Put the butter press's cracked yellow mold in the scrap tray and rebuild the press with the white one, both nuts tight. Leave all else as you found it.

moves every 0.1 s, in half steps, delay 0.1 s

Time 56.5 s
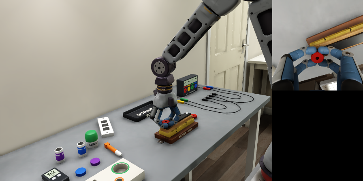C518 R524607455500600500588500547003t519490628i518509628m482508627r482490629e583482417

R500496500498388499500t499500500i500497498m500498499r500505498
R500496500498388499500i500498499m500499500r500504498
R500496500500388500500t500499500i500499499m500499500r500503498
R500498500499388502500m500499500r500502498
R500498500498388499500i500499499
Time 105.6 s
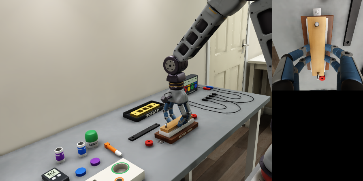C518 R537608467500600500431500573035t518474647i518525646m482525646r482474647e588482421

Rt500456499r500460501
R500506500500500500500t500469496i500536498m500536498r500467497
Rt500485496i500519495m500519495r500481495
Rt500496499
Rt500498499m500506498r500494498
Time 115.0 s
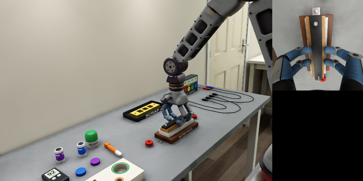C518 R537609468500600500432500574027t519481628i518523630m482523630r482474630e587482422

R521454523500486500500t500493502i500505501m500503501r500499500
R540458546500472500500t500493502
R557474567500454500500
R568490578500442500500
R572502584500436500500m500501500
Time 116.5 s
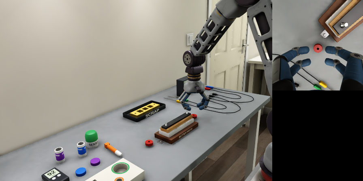C518 R563610499500600500400500499038t519473630i518526630m482527631r482474630e595484436

R500548500i500495500m500495500
R499544497i500495500m500495500r500504500
R498538499t500498500i500499500m500499500r500501500
R500528500t500502498i500493497m500493497r500507497
R500518500t500499500i500499500m500499500r500501500
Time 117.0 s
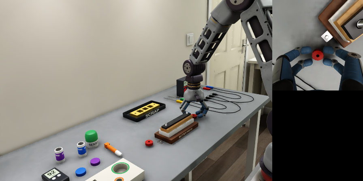C518 R563620499500600500400500499028t519477630i518522631m482521631r482479630e592488442

Ri500499500m500499500r500501500
Rt500501501i500502501m500502501r500498501
Ri500499501m500499501r500501501
Rt500505500i500496500m500496500r500504500
Rt500506500i500495500r500504500
Ri500495500m500495500r500505500
Rt500504500i500495500m500495500r500504500
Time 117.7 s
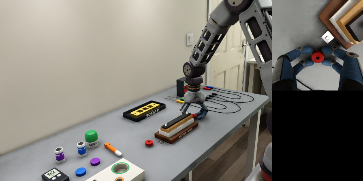C518 R563622499500600500400500499019t519482630i518517630m482517630r482483630e591489443

Rt500503500r500504500
Rt500503500
Rt500501499i500495498m500496498r500504498
Rt500507494i500485491m500486491r500514491
Rt500513490i500478484m500478484r500522485
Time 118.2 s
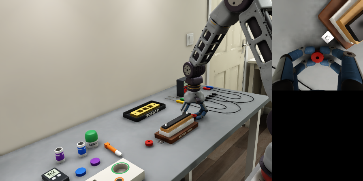C518 R563622499500600500400500499010t519487631i518513631m482512630r482487630e591489443

Rt500511493i500483489m500483489r500518489
Rt499509496i500486493m500490496r500513494
Rt499507497i500489495m500494500r500510497
Rt499505498i500491497m500496501r500508498
Rt500503498i500494498m500497500r500506498
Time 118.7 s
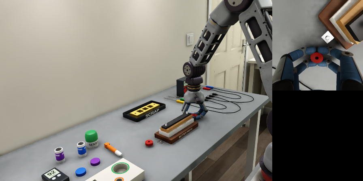C518 R563622499500600500400500499003t518489629i518508628m482506628r482491628e591489443

R500496500t500501499i500497499m500499500r500503498
R500482500t500501499i500498499m500501500r500501499
R500464500500494500500t500501499i500499499m500502500r500500499
R499448497500464500500t500500499
R495442492500432500500i500499499m500502501r500499500
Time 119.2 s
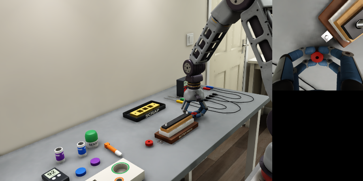C518 R563618499500600500400500498006t518488630i518510630m482508630r482490630e592487441

R491446486500410500500t500499500
R488454482498400499500
R483464478498396499500t500501500i500498499m500498499r500502499
R479472472500396500500t500502500i500497499m500497498r500504499
R475478465500396500500m500496498
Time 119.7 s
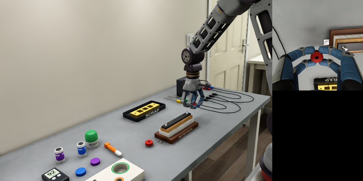C518 R561605495500600500431500428007t519487630i518510630m482510630r482489630e596483431

R474484462500396500500m500497499
R472492461497396501500m500498499r500503499
R474496462497400501500i500498499r500502499
R475500465500422500500t500501500i500499500m500499500
R478500468500448500500r500501500
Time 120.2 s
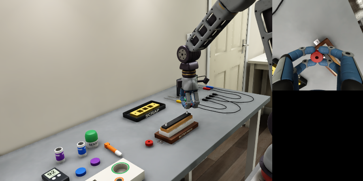C518 R554602485500600500518500402007t519487630i518510630m482509630r482489630e596481424

R486500482500474500500
hold
R500500500m500500499
Rt500500499
R500502500i500499500
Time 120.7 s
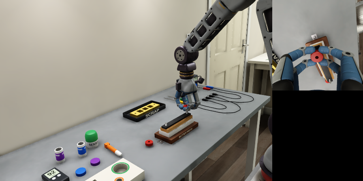C518 R551602481500600500541500409007t519487631i518510630m482509631r482489631e595480422

R499510497
R498520495m500499500
R499522497
R498520499
R500512500
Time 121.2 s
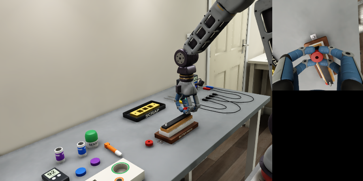C518 R551605480500600500541500409008t519487630i518510631m482510630r482489631e594481424

Rr500501499
hold
hold
R498502499500546500500
R498502499500592500500i500498499r500502499
R498502499500612500500t500501500m500498499
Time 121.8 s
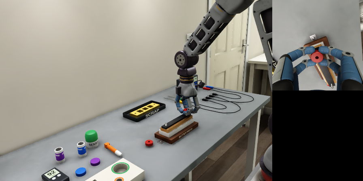C518 R551606480500600500530500405008t519487630i518510630m482510630r482489630e594481424

R498502499500614500500
R501502498500614500500
R501502498500614500500t500502499r500503499
R501502498500616500500
R501502498500614500500
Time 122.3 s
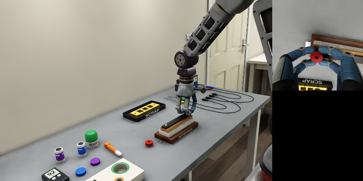C518 R550606480500600500434500425007t519487630i518510630m482509630r482489630e594481424

R501502496500614500500
R501502496498614499500
R501502496498614499500
R501502496500614500500i500499500r500502499
R501502496500614500500t500501500
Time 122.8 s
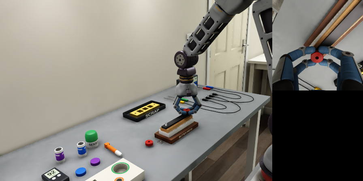C518 R550606481500600500402500519007t519487630i518510630m482510630r482489630e593481425

R500502494500614500500
R500502496501616498500
R500502496501616498500m500499500r500501500
R500502496500614500500
R500502496500614500500i500499500
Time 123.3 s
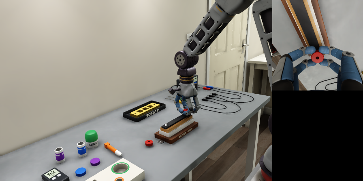C518 R551606480500600500467500594007t519488630i518511630m482511631r482490630e593481425

R500502496500614500500t500499500
R499502497501614498500
R499502497501614498500
R499502497500614500500i500497499m500497499
R499502497500614500500t500501500i500496499r500501500
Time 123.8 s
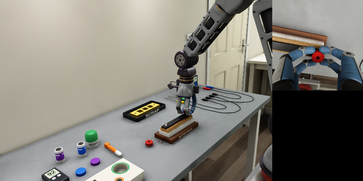C518 R551606480500600500564500577009t519487630i518512631m482512631r482490630e593481424

R499502497500614500500i500496498m500496498r500502499
R499502497500614500500
R499502497500614500500i500497499m500497499
R499502497501614498500i500499500m500499500r500501500
R499502497501606498500t500499500i500501500m500501500r500499500
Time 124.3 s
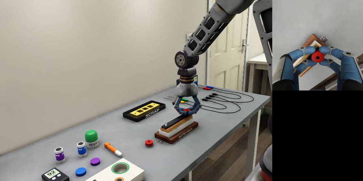C518 R551606480499600500599501484008t519488630i518511631m482511631r482490630e594481425

R499502497500568500500
R499502497500526500500t500498500i500501500m500502500r500499500
Ri500502500m500502500r500498500
R499502497500500500500t500496500i500504500m500504500r500496500
R499502497500498500500t500494500i500508500m500507500r500492500
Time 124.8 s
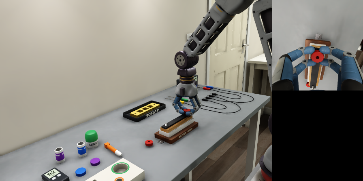C518 R551606480500600500578500437011t519486630i518513630m482512631r482488630e593481425

R499500497500466500500t500493500i500508500m500506500
R500498500500422500500t500496500r500496500
R500498500500394500500t500501500i500501500m500501500
R500498500500386500500i500498500
R500500500500386500500
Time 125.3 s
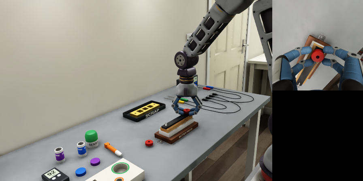C518 R550606480500600500598500479026t519479630i518521630m482519631r482481630e593481424

R502500501500386500500
R502500501500386500500
R500500500500386500500
R499500502500386500500
R499500502500386500500
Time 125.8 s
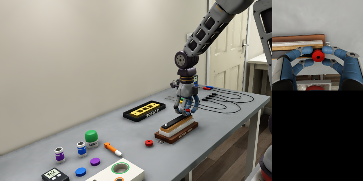C518 R551606480500600500568500574022t519481630i518519630m482519631r482481630e594481424

R500500500498386499500
R500500500498386499500
R500500500499386502500
R502500501499386502500
R502500501500386500500
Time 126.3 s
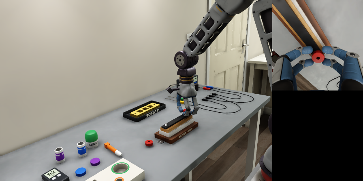C518 R551606480500600500471500596021t519481630i518519630m482519631r482481630e594481424

R499500502500386500500
R500500500500386500500
R500500500500386500500
R500500500500386500500
R500500500500386500500
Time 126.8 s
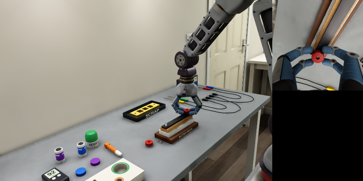C518 R551606480500600500403500523021t519481630i518519630m482519631r482481630e594481424

R500500500500386500500
R500500500500386500500
R499500502500388500500
R500500500500388500500m500499500
R500500500500386500500t500503500i500496500m500496500r500504500
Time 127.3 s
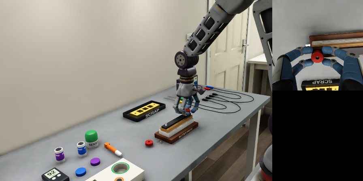C518 R551606480500600500430500428021t519481630i518519630m482519631r482481630e594481425

R500500500500386500500t500504500i500495500m500495500r500505500
R500500500500386500500t500504500m500495500
R502500501500388500500t500503500i500495500m500496500r500505500
R502500501500426500500t500503500i500497500m500497500
R500500500500482500500t500499500i500499500m500499500r500501500
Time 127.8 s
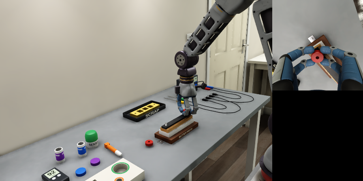C518 R551606480500600500526500403013t519486630i518514630m482513631r482486631e594481425

R500500500500542500500t500502498i500494496m500493496r500507496
R500500500500584500500t500506496i500489493m500488493r500512493
R500500500500606500500t500506496m500489493r500511493
R500500500500612500500m500490494
R502498501500612500500
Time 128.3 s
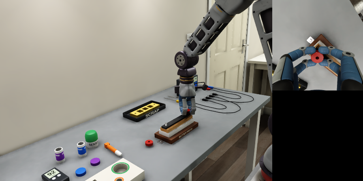C518 R551607480500600500487500401005t519489628i518510629m482510629r482490629e593481425

R502498501500612500500t499505499i500490496m500489495r500511495
R502498501500612500500t499504499i500491496m500490496r500510496
R502498501500614500500i500492497m500491496r500509496
R502498501500614500500t500502499i500494497m500493497r500506497
R500498500500612500500t500501500i500496498m500495498r500504498
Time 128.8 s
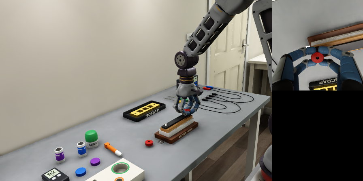C518 R551607480500600500409500459004t518489629i518509629m482510630r482490630e593481425

R500500500500612500500t501500500i500498499m500496498r500503499
R502500501500612500500m500497499r500502499
R502500501500612500500t500499500i500499500m500498499r500502499
R502500501500612500500r500501499
R501500498500612500500m500498499
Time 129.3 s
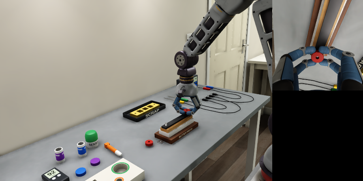C518 R551606481500600500418500557007t519488630i518511630m482510630r482489630e593481425

R501500498500612500500i500499499
R501500498500612500500i500498499r500503499
R500502500500612500500t500501500m500497498r500503498
R500500500500612500500i500497498m500496498r500504498
R500500500500614500500
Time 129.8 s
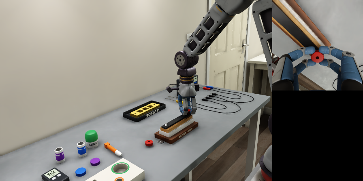C518 R551606481500600500505500600008t518487630i518511630m482511630r482489630e593481425

R500500500500614500500
R500500500500612500500
R500500500501612498500
R500500500501612498500
R500500500500612500500
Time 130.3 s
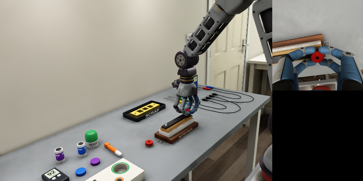C518 R551607481500600500588500548007t518488630i518510630m482510630r482489630e593481425

R500500500500612500500
R500500500501612498500i500499500m500498500r500502500
R500500500501610498500t500499500i500501500m500501500r500499500
R500500500500580500500
R500500500500536500500t500499500
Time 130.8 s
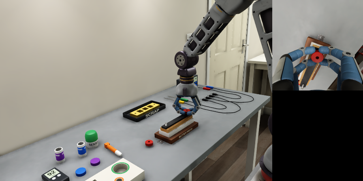C518 R551607480500600500587500451008t518487630i518511630m482511631r482488631e593481425

Rt500498500i500501500m500501500r500499500
Rt500497500i500503500m500502500r500498500
R500500500500500500500t500494500i500507500m500507500r500493500
R499500502500476500500i500508500m500508500r500493500
R500500500500432500500t500498501r500493500
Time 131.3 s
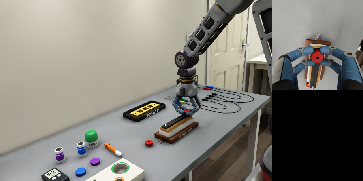C518 R551607480500600500578500437015t518484630i518514630m482514630r482486631e593481425

R500502500500400500500i500502500m500502500r500498500
R500500500500388500500
R500500500500386500500r500502500
R500500500499386502500i500499501
R500500500499386502500
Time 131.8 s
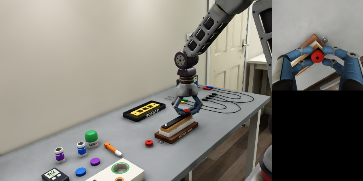C518 R551607481500600500599500516022t518481631i518519630m482519631r482481631e593481425

R500500500500386500500
R500500500500386500500
R500500500500386500500
R500500500500386500500
R500500500500386500500
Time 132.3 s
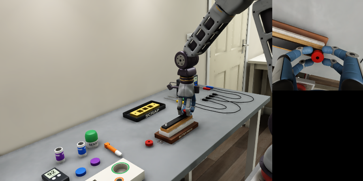C518 R551607481500600500537500593021t518481631i518518631m482519631r482482631e593481425

R500500500500386500500
R500500500500386500500
R500500500500386500500
R500500500498386499500
R500500500498386499500
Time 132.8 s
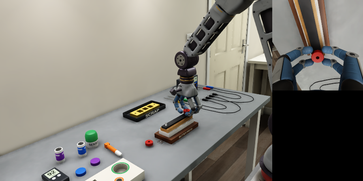C518 R551607481500600500438500579021t518481631i518518631m482519631r482482631e594481425

R500500500500386500500
R500500500500386500500
R500500500500386500500
R500500500500386500500
R500500500500386500500
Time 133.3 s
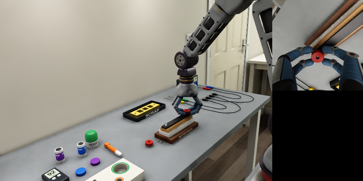C518 R551607481500600500401500487021t518481631i518518631m482519631r482482631e593481425

R500500500500386500500
R500500500500386500500
R500500500500386500500t500503500i500496500m500497500r500503500
R500502500498386499500t500505500i500495500m500495500r500505500
R500500500498386499500i500495500r500505500
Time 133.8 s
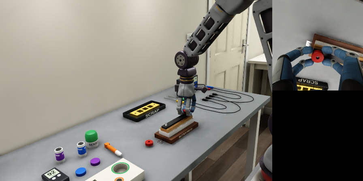C518 R551607481500600500461500408020t518482631i518518631m482518630r482482631e593481425

R500500500500388500500t500504500i500496500m500495500r500505500
R500500500500418500500t500500499i500497498m500498499r500502499
R500500500500472500500t500506495i500488492m500488493r500512493
R500500500500530500500t500511491i500480486m500481487r500520486
R500498500500576500500t500512492i500480487m500481487r500520487
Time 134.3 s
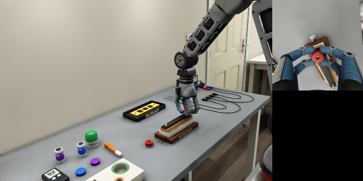C518 R551607480500600500535500406009t518487630i518512630m482512629r482488630e593481425

R500498500500602500500t500510495i500483491m500484491r500517490
R500496500502612501500t500507497i500488494m500488494r500512494
R502496501502614501500t500505498i500491496m500491496r500509496
R502498501500612500500t500503499i500493497m500493497r500507497
R502498501500612500500t500502500i500495498m500496498r500505498
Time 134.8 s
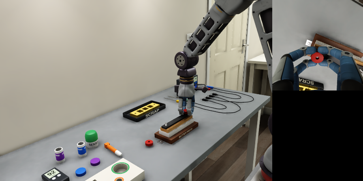C518 R551607480500600500451500413002t519490629i518508629m482509629r482491629e593481425

R500498500500612500500t500501500i500497499m500497499r500503499
R500500500500612500500t499500500i500498499m500498499r500502499
R502500501500612500500t500499500i500498499m500499499r500501499
R502500501500612500500i500499499r500501499
R500500500500612500500i500499500m500499500r500500499
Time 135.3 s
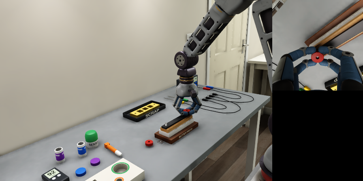C518 R551607480500600500400500495005t518489630i518510630m482511630r482490630e593481425

R500500500500614500500t500499500
R502500501500614500500i500499500m500500499
R502502501500612500500i500500499m500500499r500501500
R501502498500612500500
R501500498500612500500t500501500i500498500m500499500
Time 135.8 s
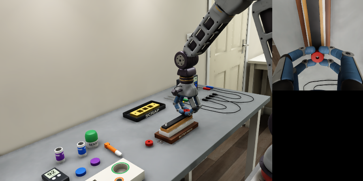C518 R551607481500600500444500583007t519487630i518510630m482511630r482489630e593481425

R500500500500612500500t500502499i500496499m500497499r500503498
R500500500500612500500t500503499i500495498m500495498r500504498
R500500500500612500500t500503499i500495498
R500500500501612498500i500496499m500497499
R500500500501612498500t500501499i500497499m500498499r500503499
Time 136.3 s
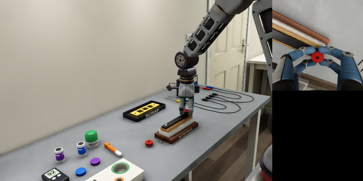C518 R551607481500600500541501591006t519488630i518510630m482510630r482490630e593481425

R500500500500612500500t500501500i500498500m500499500r500502500
R500500500502612501500
R500500500501612498500i500499500m500499500r500501500
R500502500500612500500t500501500
R500502500500614500500t500500499i500499500m500500499
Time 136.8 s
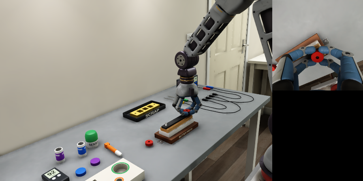C518 R551607480500600500599500513006t519488631i518510631m482511630r482489631e593481425

R500500500500614500500t500499500i500499500m500499500r500501500
R500502500500588500500i500501500m500501500r500499500
R500502500500544500500t500499500
Rt500499500i500502500m500502500r500498500
Rt500498500i500502500m500502500r500498500
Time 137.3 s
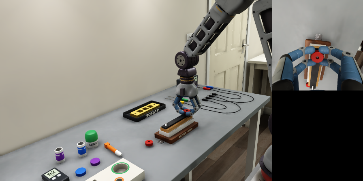C518 R551607480500600500577500437008t519487630i518511630m482511630r482488631e593481425

Rt500494500i500506500m500506500r500494500
R500500500500480500500t500493500i500509500m500508500r500492500
R500498500500436500500t500496500i500509500r500492500
R500498500500402500500i500504500m500503500r500496500
R500500500500390500500t500501500i500500501r500501500
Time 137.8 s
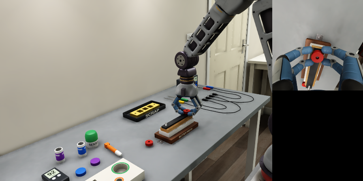C518 R551607480500600500588500453023t519480630i518519630m482519630r482481631e593481425

R500500500500388500500i500498500m500499500r500502500
R500500500500386500500
R500500500500386500500
R500500500500388500500
R500500500500388500500
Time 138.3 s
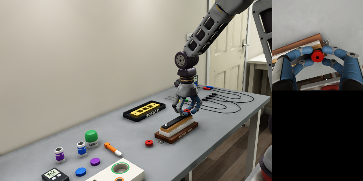C518 R551607480500600500586500551022t519481630i518519631m482519630r482482631e593481425

R500500500500388500500
R500500500498388499500
R500500500498388499500
R499500502499386502500
R500500500499386502500
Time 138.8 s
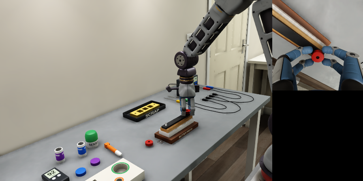C518 R551607480500600500501500600022t519481630i518519630m482519630r482482631e593481425

R500500500500388500500
R500500500500388500500
R500500500500388500500
R500500500500388500500
R500500500500386500500t500502500i500497500m500497500r500503500
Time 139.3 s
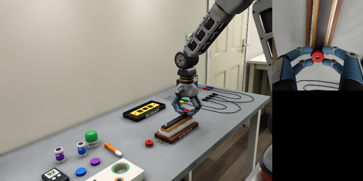C518 R551607480500600500415500553021t519481630i518519630m482519630r482482631e593481425

R500500500500386500500t500504500i500495500m500495500r500505500
R500500500500388500500r500505500
R500500500500388500500t500504500i500495500m500495500r500505500
R500500500500412500500t500503500i500496500m500496500r500504500
R500500500500466500500t500503500
